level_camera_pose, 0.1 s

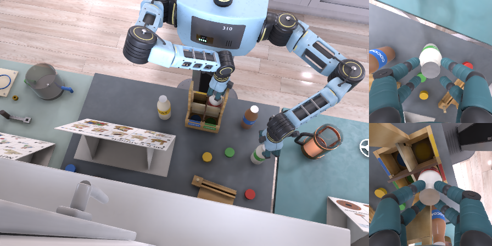R 152 1114 585, 1 100 -1, 54 1 84, 13, tips 20 -15 129, 19 13 129, -19 14 129, -19 -16 130. L 337 1111 350, 7 100 1, 13 0 -99, 33, tips 19 24 131, 19 -25 131, -19 -25 131, -19 25 131. Base. Camera 1286, 1 93 37, 100 -1 0
R538778396501600499554501584013t500500500i500500500m500500500r500500500 L584778337507600501513500401033t500500500i500500500m500500500r500500500 B500500500

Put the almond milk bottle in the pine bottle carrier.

R538779396501600499554501584038t499488502i500514502m500513502r500489502 L584781337507600501513500401026t500496499i500506499m500506499r500494499
